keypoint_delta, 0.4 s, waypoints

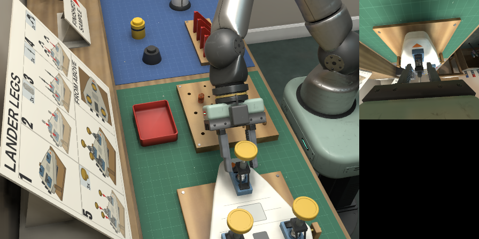R 126 677 530, 15 71 -69, 98 0 22, 40. Camera 796, 1 72 69, 100 -1 0

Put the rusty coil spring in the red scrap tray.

R498493507
